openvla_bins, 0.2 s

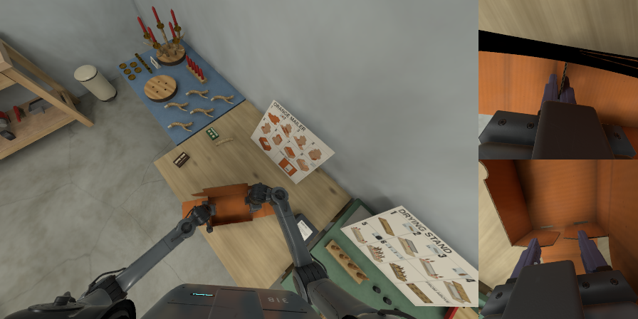R 62 237 849, -10 46 89, -15 -89 44, 63. L -164 266 897, 1 12 99, 99 -12 0, 7. Base. Camera 966, 0 -36 -93

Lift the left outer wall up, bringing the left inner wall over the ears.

128 129 131 128 128 128 173 128 128 128 128 128 128 49 128 128 128
